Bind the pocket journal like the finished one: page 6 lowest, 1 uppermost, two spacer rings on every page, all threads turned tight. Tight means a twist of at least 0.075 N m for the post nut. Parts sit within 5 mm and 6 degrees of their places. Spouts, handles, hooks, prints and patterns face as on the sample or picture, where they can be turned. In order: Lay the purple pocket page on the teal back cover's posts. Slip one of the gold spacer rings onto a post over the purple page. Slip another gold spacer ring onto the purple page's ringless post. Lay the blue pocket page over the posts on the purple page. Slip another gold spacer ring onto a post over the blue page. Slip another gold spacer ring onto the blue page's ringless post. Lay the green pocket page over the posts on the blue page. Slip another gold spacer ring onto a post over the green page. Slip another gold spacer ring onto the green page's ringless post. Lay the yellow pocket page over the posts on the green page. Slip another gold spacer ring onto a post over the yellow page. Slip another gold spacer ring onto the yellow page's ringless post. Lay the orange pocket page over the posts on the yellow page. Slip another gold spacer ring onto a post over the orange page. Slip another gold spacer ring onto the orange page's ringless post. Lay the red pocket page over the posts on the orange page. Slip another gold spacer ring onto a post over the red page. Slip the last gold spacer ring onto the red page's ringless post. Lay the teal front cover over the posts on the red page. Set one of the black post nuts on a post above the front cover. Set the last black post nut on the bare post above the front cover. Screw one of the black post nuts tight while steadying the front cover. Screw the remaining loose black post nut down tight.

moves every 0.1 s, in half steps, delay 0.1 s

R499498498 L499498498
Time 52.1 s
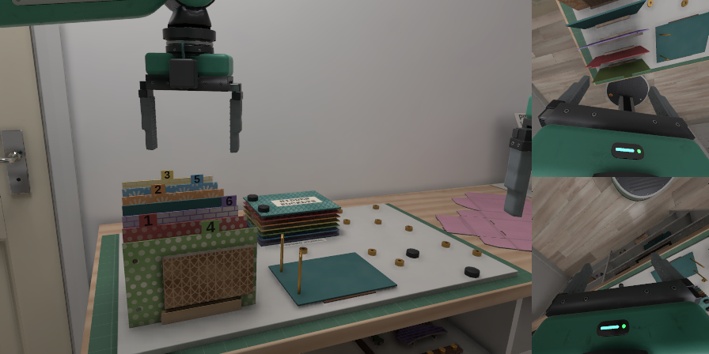C514 R580535350500600501400500506110e659494304 L468527385500600499600500494110e386485344

R499494498 L500494497
R499484498e500486503 L500484497e503486503
R500468497e500470503 L500468497e501470502
R500454497e498456501 L497454497e501458502
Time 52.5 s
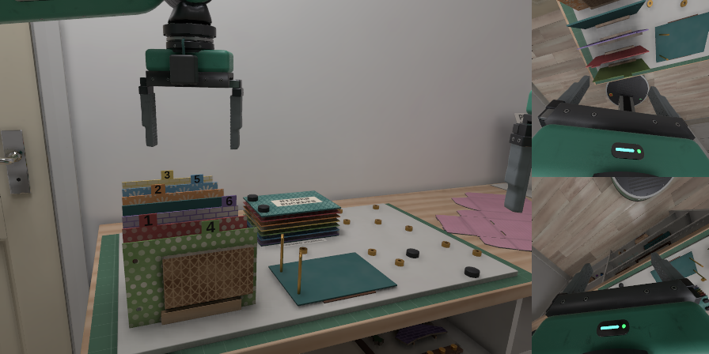C514 R579533351500600501400500506110e659493304 L468524385500600499600500494110e386484344

R499446496e497454503 L497446497e503456500
R497448497e498458504 L499448498e504458502
R499454498e498460504 L500454497e503460503
R499458498e498460504 L500460497e503460503
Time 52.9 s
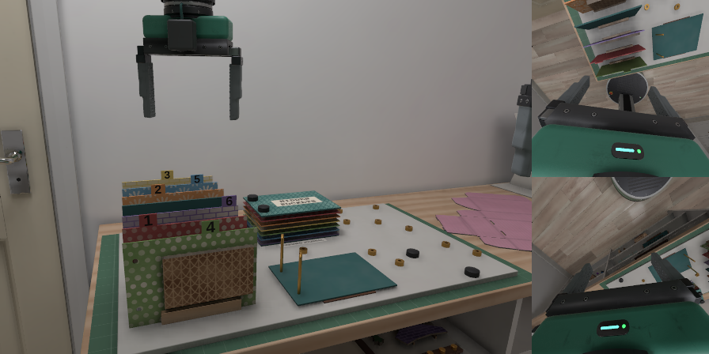C514 R579522350500600501400500506110e659482304 L468513385500600499600500494110e386473344

R499458498e500458503 L499458498e501460502
R500458497e500460503 L499458498e503462503
R500456497e500458503 L499456498e503458503
R500456497e500456503 L500456497e501456502
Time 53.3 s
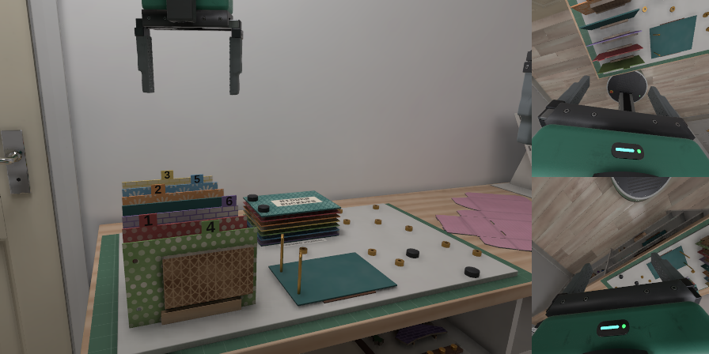C514 R580514351500600501400500506110e659476304 L468506385500600499600500494110e386466344

R499454498e498454504 L500454497e501456502
R499458498e500456503 L499458496e501458502
R499470498e500464503 L497470497e500466503
R499484496
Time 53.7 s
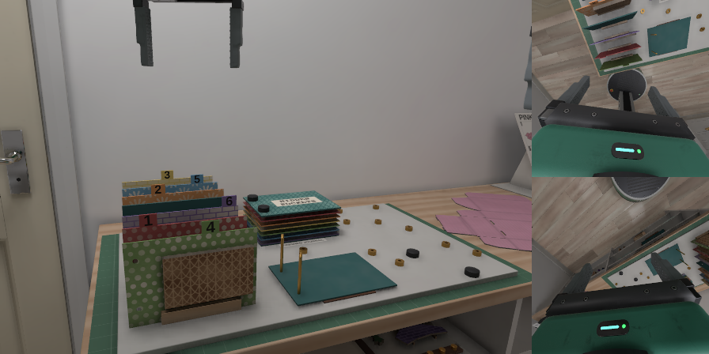C514 R580505351500600501400500506110e659464304 L468496385500600499600500494110e386455344

L499496498
R499500498
hold
hold
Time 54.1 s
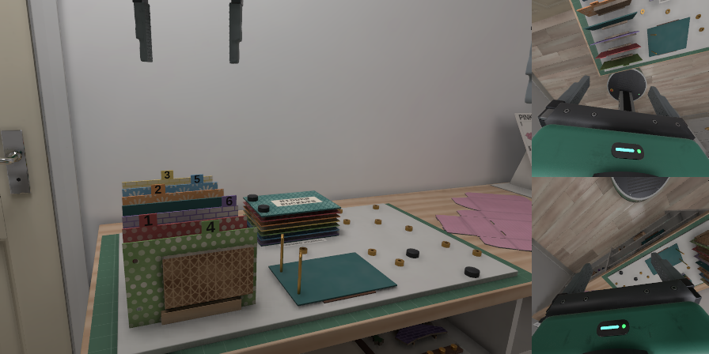C514 R580505351500600501400500506110e659464304 L468496385500600499600500494110e386455344

hold
B503496503
B509489510
B516479518
B523471525
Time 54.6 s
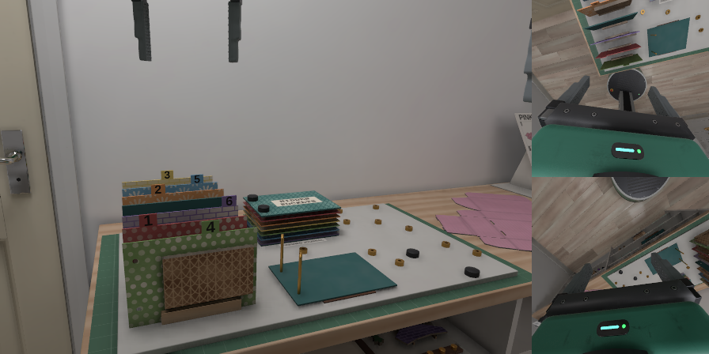C514 R579504352501600501400501505110e660464307 L468496385500600500600500495110e387455344

B529463532
B534457537
B538452542
B542449546
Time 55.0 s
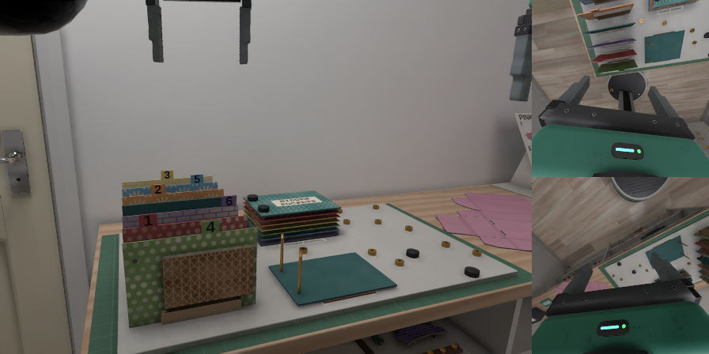C514 R586505372500600501400500495110e672464340 L472496394500600499600500505110e396455344

B544447548
B545446548
B544446547
B542448546
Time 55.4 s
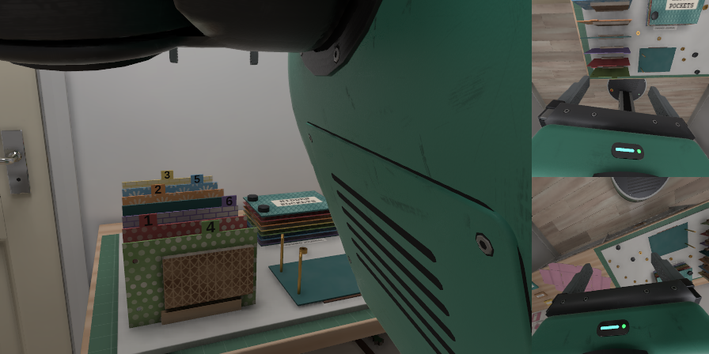C514 R591505399500600501402500481110e680464379 L475496405500600499598500519110e407455345

B539452543
B534458537
B529463532
B523471525
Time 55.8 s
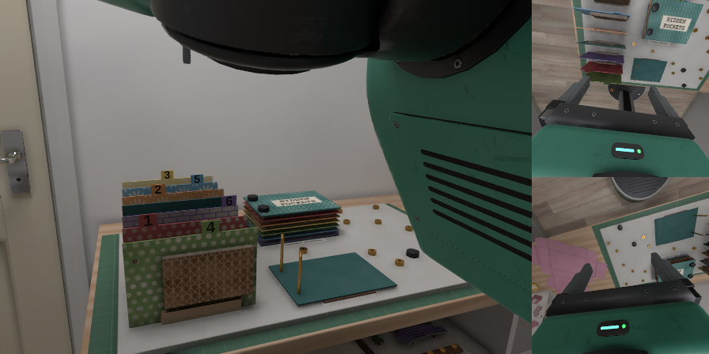C514 R593505423500600501405500470110e684464411 L477496415500600499595500530110e415455346

B516480518
B509489510
hold
hold
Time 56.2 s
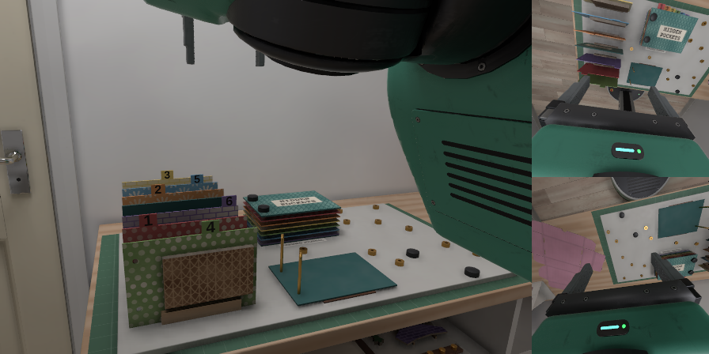C514 R593505432500600500406500466110e684464421 L477496419500600499594500534110e418455347

hold
hold
hold
hold
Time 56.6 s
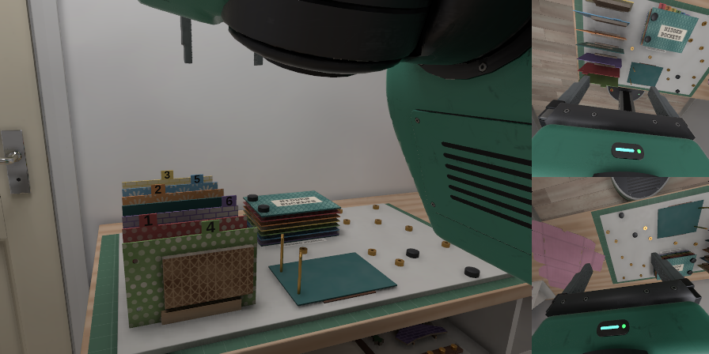C514 R592505431500600501406500466110e684464421 L476496418500600499594500534110e418455347

hold
hold
hold
R497500497
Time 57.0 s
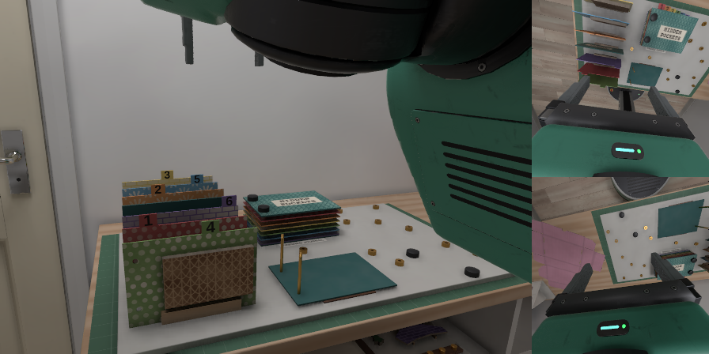C514 R592505432500600501406500466110e684464421 L477496418500600499594500534110e418455347

R490504498498504504500
R480512496494508508500
R471518494491514511500e492520512
R461522491487518516500e486528515
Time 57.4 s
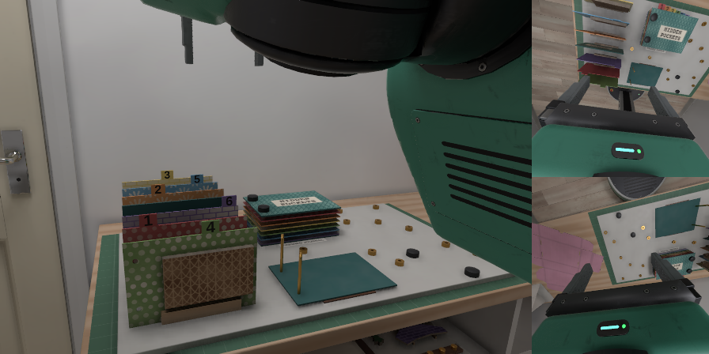C514 R590506431497600499405497468110e683465422 L477496419500600499594500534110e418455347

R451526489484524519500e486538517
R444530487479528521500e486544517
R436534487476532524500e482552519
R430534486471536525500e483558517
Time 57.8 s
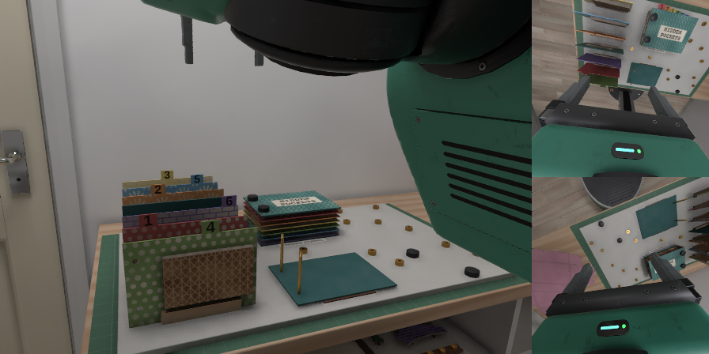C514 R581512430484598489403482485110e681472425 L477496418500600499594500534110e418455347

R427532486467540526500e486560515
R426532485461544526500e485566510
R427530486458546525500e487568506
R430528489456548522500e487570503
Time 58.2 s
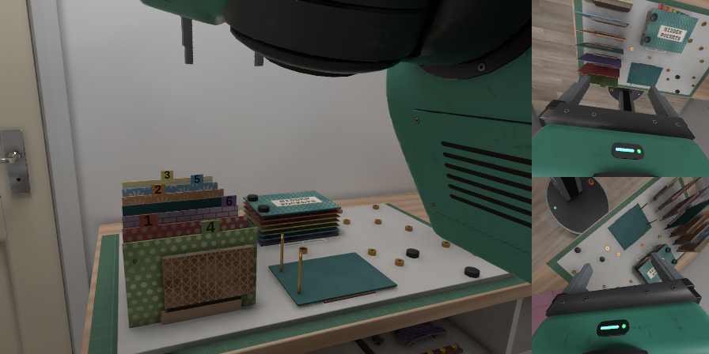C514 R566519428462589475408466519110e678484428 L476496418500600499594500534110e418455347

R431524494453548522500e490576498
R436522497452548521500e489576494
R445520500452546518500e491574489
R451520505454542514500e492570488
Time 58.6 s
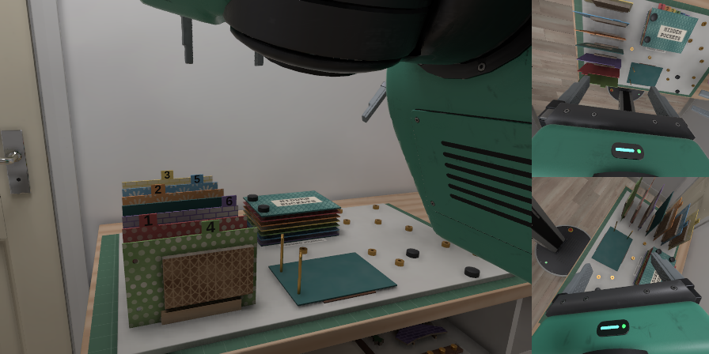C514 R550526427436568465430467563110e675502427 L476496419500600499594500534110e418455347

R460518508456538514500e495560485
R467516510459536511500e497552484
R475514511464532510500e497546484
R481510511470526508500e498540486
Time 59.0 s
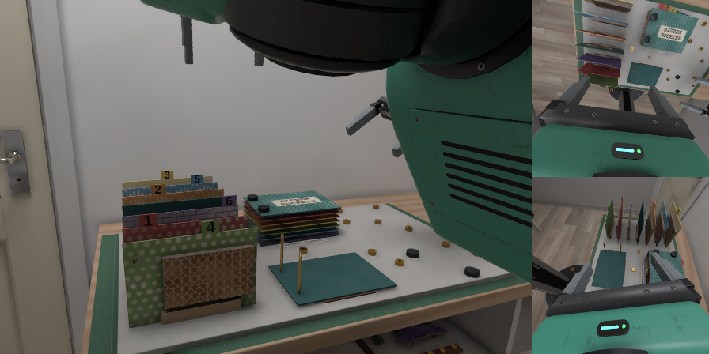C514 R542530429421551466453485587110e675513424 L476496418500600499594500534110e418455347

R485510507477518507500e498532489
R491506505485512505500e496522493
R496502501493508501500
hold
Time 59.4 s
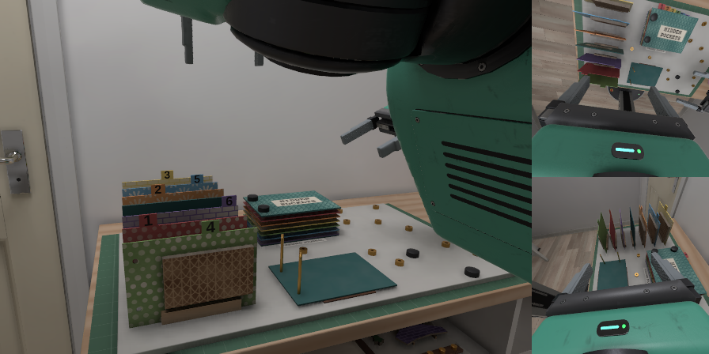C514 R539532431415542469464497593110e675518422 L476496418500600499594500534110e418455347

R500498497500500500500
hold
hold
hold
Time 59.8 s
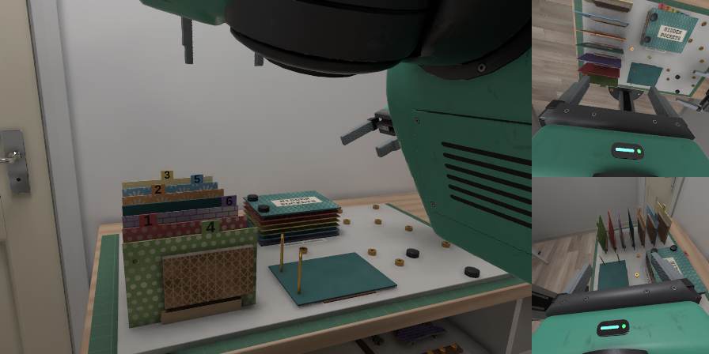C514 R539532431415542469465498594110e675518422 L476496418500600499594500534110e418455347

hold
hold
R502496496
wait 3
R486508493500500500460 L498504489499492498460
R468518485500500500460 L496510477496484495460
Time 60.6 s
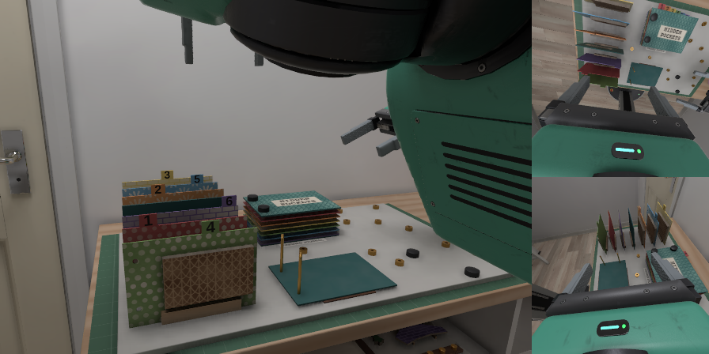C514 R539531431415542469465498594110e675518422 L476496418500600499594500534110e418455347

R441534474500500500460 L494514468495476491460
R420546466500500500460 L491514465495468491460
R409552462500500500472 L493514464494466490460
R408552461 L494514466492464491479
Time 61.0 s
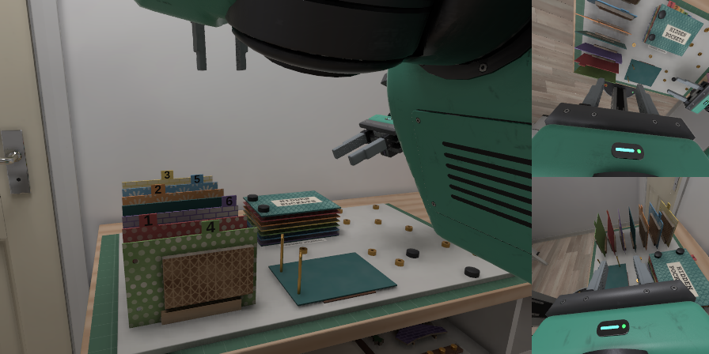C514 R528538427415542469465498594037e666523425 L475499413505600497587497549048e415457343

R406554462 L497514466492464491500
R408552461 L497514466494464490500
R406552462 L496514464492466488500
R406550462 L496514464492466488500e486510462
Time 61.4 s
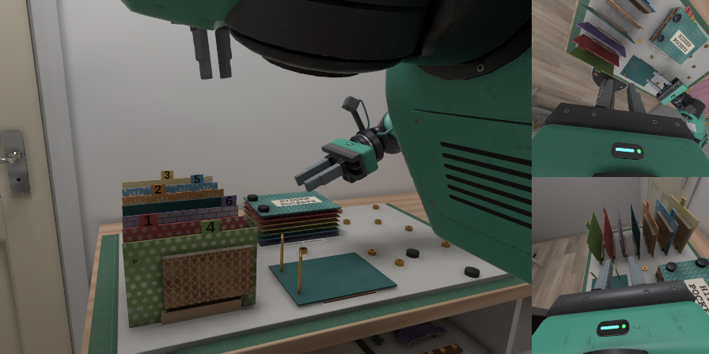C514 R509550420415542469465498594030e648531429 L474502407513599494571495570027e411460336

R415546465 L495514467492466491500
R426540469 L497512469494464490500
R449528478 L498512467494464490500
R468516485 L498514467494464490500
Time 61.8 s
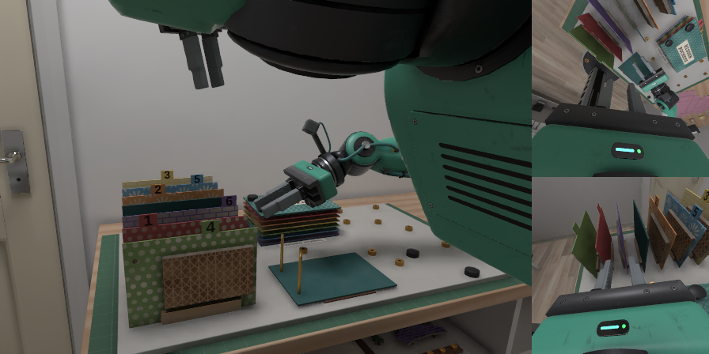C514 R490560413415542469465498594030e630538428 L473505400522597493551494586027e408463328

R488504495 L498514467492466491500
R499500498 L498512467492466491500
L497512469492466491500
L497512469494466490500
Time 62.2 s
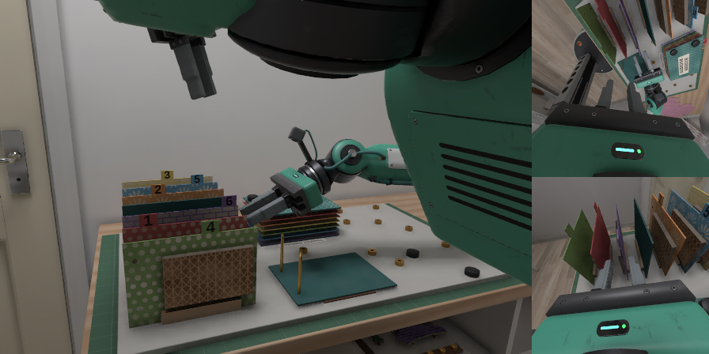C514 R486562411415542469465498594030e626539428 L471509393532595495525497597027e405467315

L498512473495472491500
L499510477495480494500
L500504487497490497500
hold
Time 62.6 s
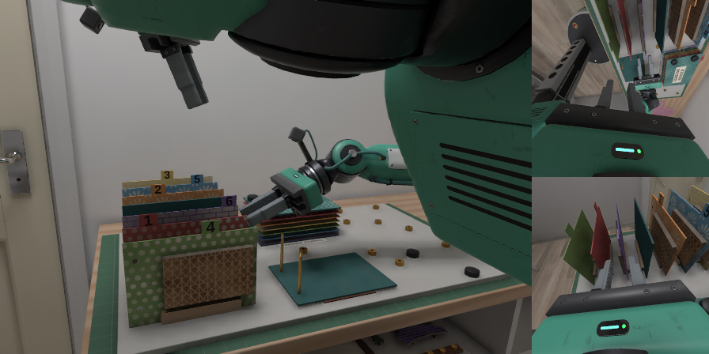C514 R486562411415542469465498594030e626539428 L470511387538593497507500600027e404470308

L504498499
L504498499
hold
hold
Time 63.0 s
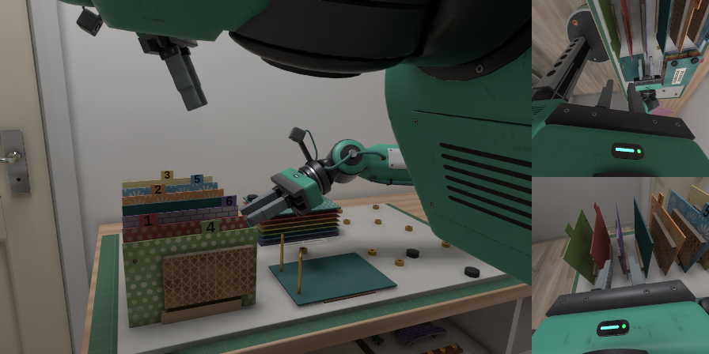C514 R486562411415542469465498594030e626539428 L470511387538593498506500600027e404470308

L504496499
R504498499
hold
hold
L503498497
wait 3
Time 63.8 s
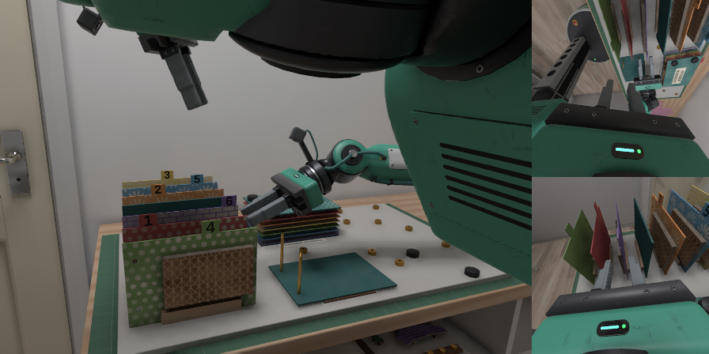C514 R486562411415542469465498594030e626539428 L470511387538593498506500600027e404470308

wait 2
R492500494
R478504490501500502500
R463512485e461504497
R456518483503502500500
R456518483503502500500
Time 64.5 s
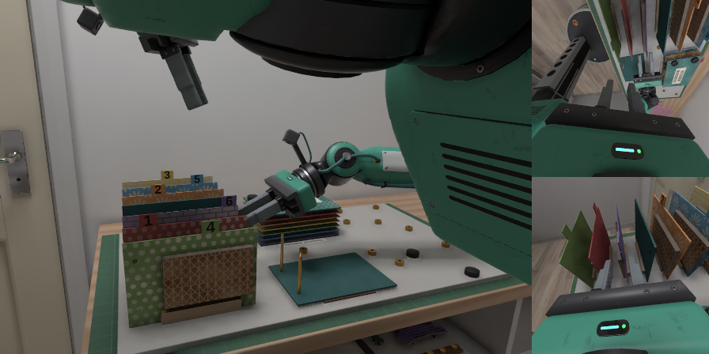C514 R481563410415542469465498594030e622540427 L470511387538593498506500600027e404470308

R463518485
R475512490
R486506493 L504496499
R495502497
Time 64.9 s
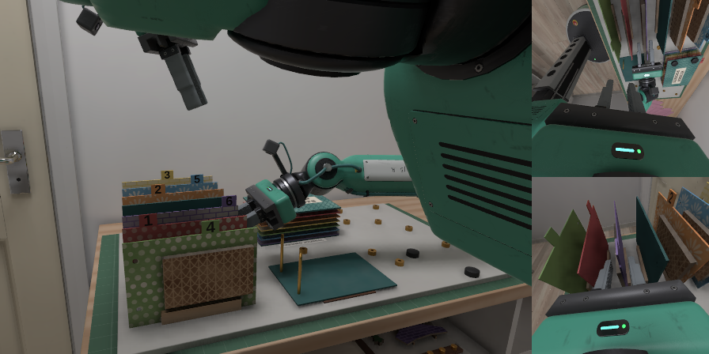C514 R473568407415542470465496594030e613542426 L470511387538593498506500600027e404470308

hold
hold
R503496497500500500478
hold
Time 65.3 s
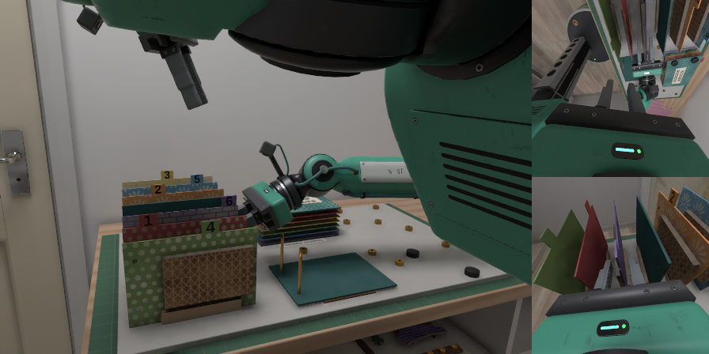C514 R472568406414542470466496594029e612542426 L470511387538593498506500600027e404470308

hold
hold
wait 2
R504486499
R504474499
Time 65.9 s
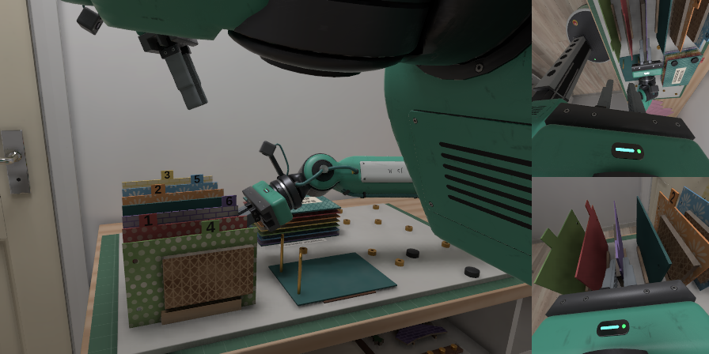C514 R472568406415543470465497594011e612542426 L470511387538593498506500600027e404470308

R503460497
R505452496
R509434498
R517422501
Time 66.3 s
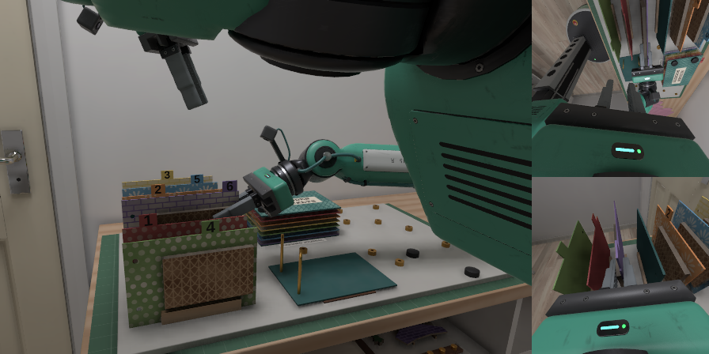C514 R473557406415543470466497594011e613537429 L470511387538593498506500600027e404470308

R529426506
R540440510
R553456515
R565470520
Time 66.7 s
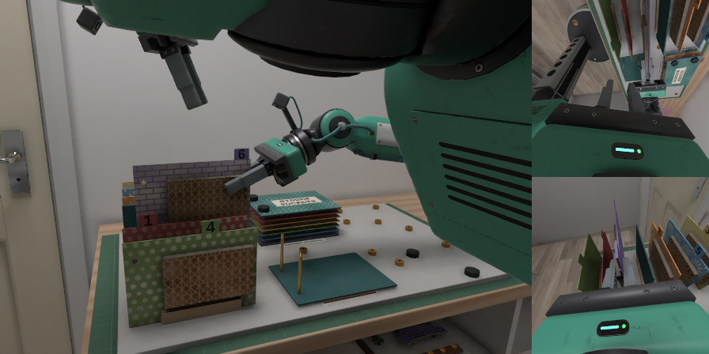C514 R479546408414543470466496594011e617533432 L470511387538593498506500600027e404470308

R583484529
R595492534
R595498534e594488493
R587498531e584488491
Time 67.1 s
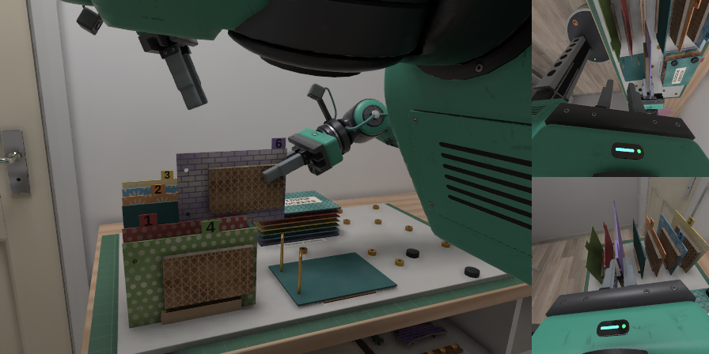C514 R498543415414542471466496594011e638529432 L471511387538593498506500600027e404470308

R569498522497498500500e565492489
R551500517493498498500e546496489
R540498510483500493500
R538500510474502488500
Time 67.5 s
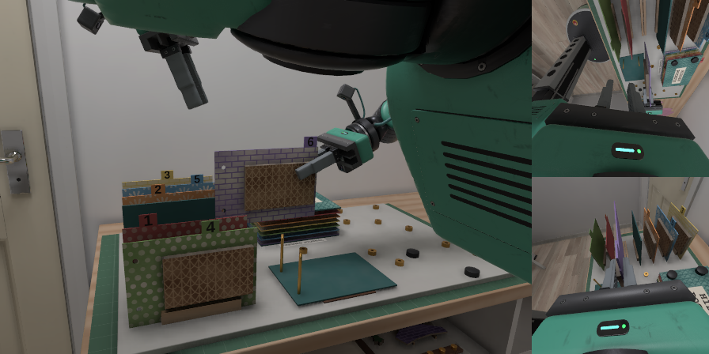C514 R510543419415542468466503594011e649527430 L470511387538593498506500600027e404470308

R539498509467502486500
R539498509464502486500
R538500507464500486500
R539500509466500485500
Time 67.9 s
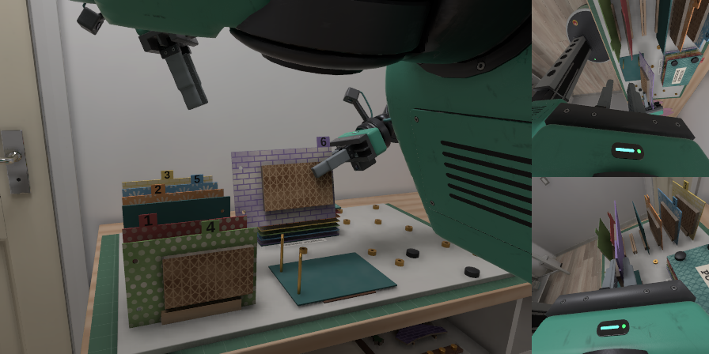C514 R517543421418542460468526591011e653527429 L470511387538593498506500600027e404470308

R538502507466500485500
R538502507466502485500 L504500499
R538504504466502485500 L511510501
R539504506466502485500 L520524504500498503500
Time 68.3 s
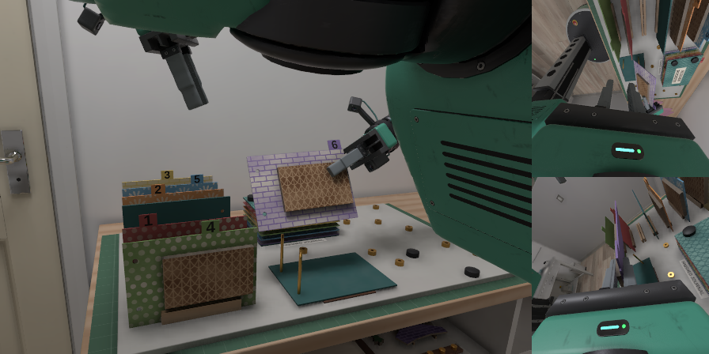C514 R525544423423538449474554580011e658527427 L471512388538593498506500600027e404470309

R539508503464500486500 L535546512500496503500
R538510501464500486500 L550564518500496503500e504502547
R535514501466502485500 L557576520500496503500
R533516498466502485500 L560578520501494504500
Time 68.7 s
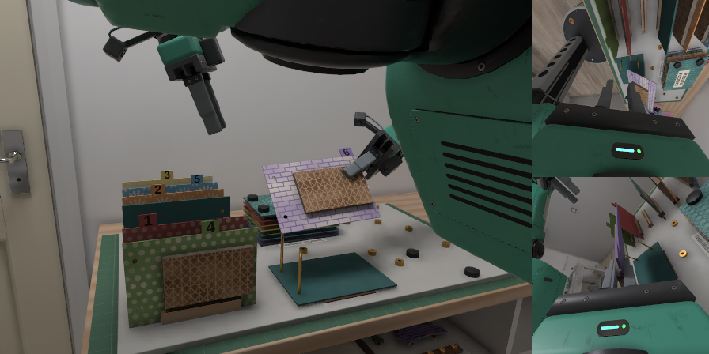C514 R533546423426532441481575564011e662528425 L480524391536593499503500600027e405471317

R532520494466500485500 L561580521501494504500
R529522491464500486500 L561580521501494504500
R526524493464502483500 L561580521e520518578
R523526493464502483500e503508495 L558578521501496502500
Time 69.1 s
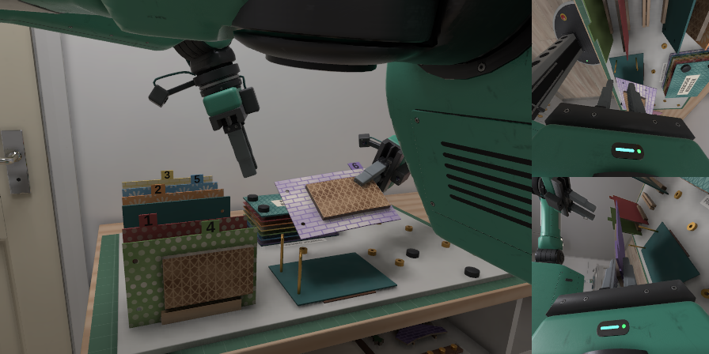C514 R538550422428525435489588545011e663529423 L491539395533594500500500600027e407474328

R519528494466502485500 L553570518501494504500
R516528494465500488500 L544558515
R512532495466500485500 L532542509501496502500
R507530496466502485500 L518526506501496502500
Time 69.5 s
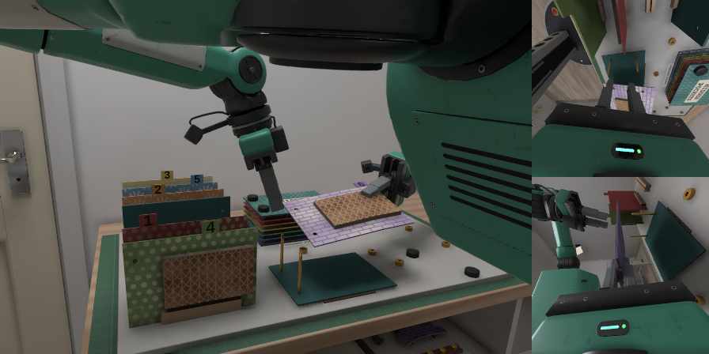C514 R542556422430515430500598521011e664532421 L501553399531595501497500600027e411478343

R505528496474502488500 L508510501
R502524496481500493500
R500512497490500495500
hold
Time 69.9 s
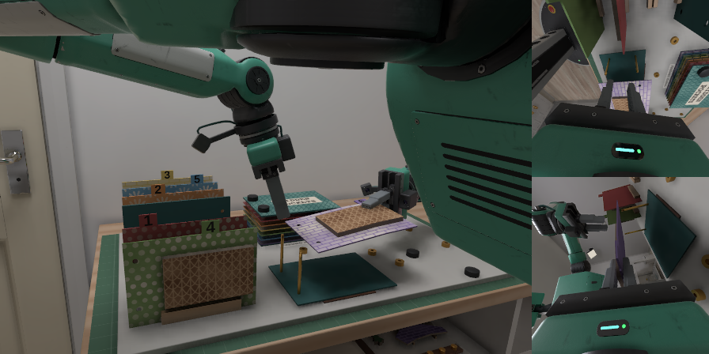C514 R543562421430508429508600503011e662535420 L502556400531595502495500600027e413479346

hold
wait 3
R499498498 L499500498
hold
hold
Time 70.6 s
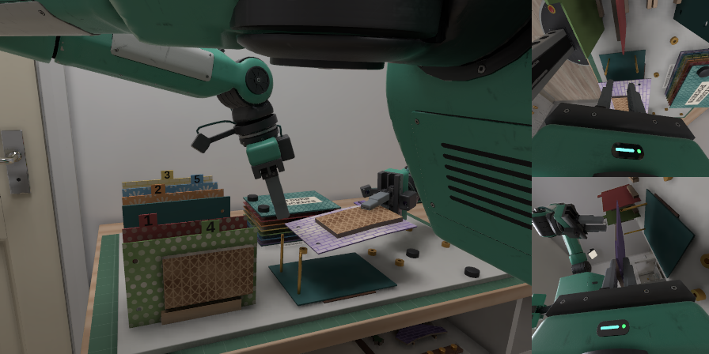C514 R542562421430508429508600503011e662535420 L502556400531595502496500600027e413479346

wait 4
R491500492
R483500486
R475500480
R472500479500502500500
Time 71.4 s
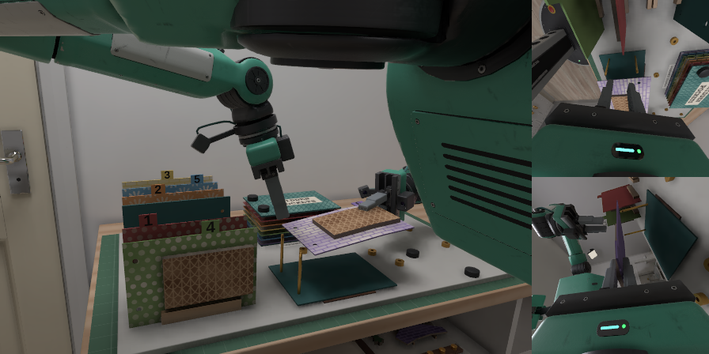C514 R540562420430508429508600503011e660536420 L502556400531595502496500600027e413480346

R477506483
R485514489500502500500
R493518495
R499516496
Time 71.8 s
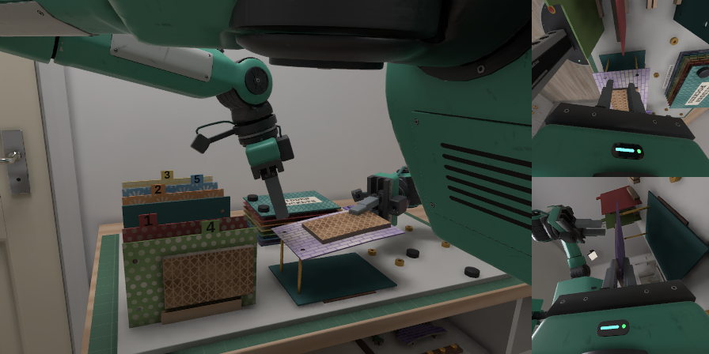C514 R536565417429508430508600503011e658539420 L502556400531595502496500600027e413480346

R500516497
R500514497
hold
R502502499
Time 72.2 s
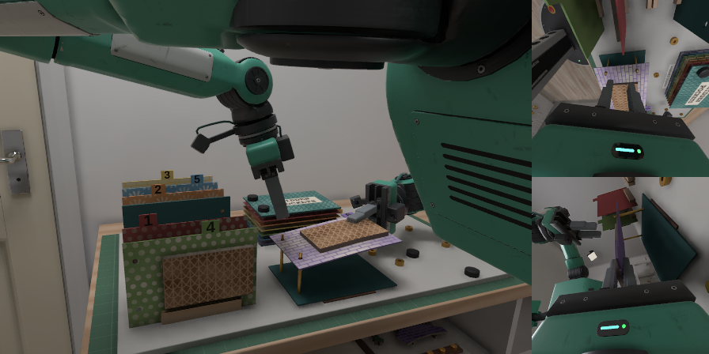C514 R535568417429508430508600503011e657540419 L502556400531595502496500600027e413480346

hold
hold
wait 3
R500502497502500499500
R500506497503500495500
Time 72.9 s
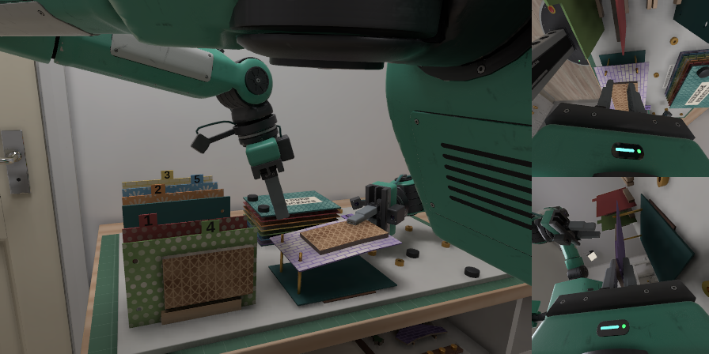C514 R535568417429508430508600503011e657540419 L502556400531595502496500600027e413480346

R497510497504500489500
R497512497504500486500
R496514495507500486500
R496514495507500486500
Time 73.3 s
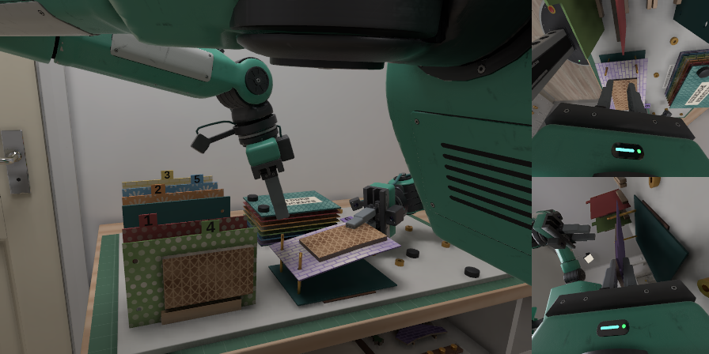C514 R535571417430515430516599506011e657538421 L502556400531595502496500600027e413480346

R496514495505500485500
R495512497505500485500
R495510497505500488500
R497504497503500492540
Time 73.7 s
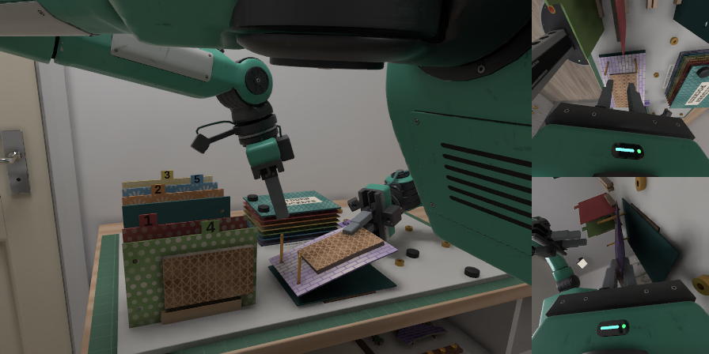C514 R534574416432525431526596510011e655535423 L502556400531595502496500600027e413480346

R500502497502500496540
R500500497502500499540
R502498499500500500537
R502498499500500500500
